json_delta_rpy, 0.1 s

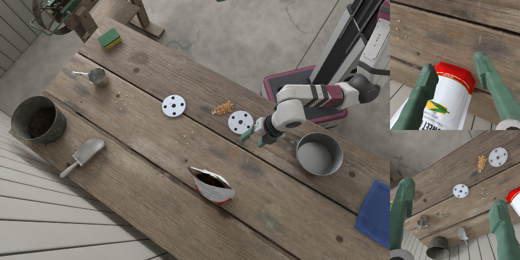R 525 41 1297, 0 0 -100, 0 100 0, 100. L 496 407 958, 42 -4 -90, -84 36 -41, 50. Camera 649 674 1907, 3 -34 -94, -97 20 -11

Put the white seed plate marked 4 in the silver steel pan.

{"left": {"position": {"x": 0.2, "y": -19.3, "z": -13.5}, "rotation": {"roll": -1.2, "pitch": 1.2, "yaw": 2.5}}}
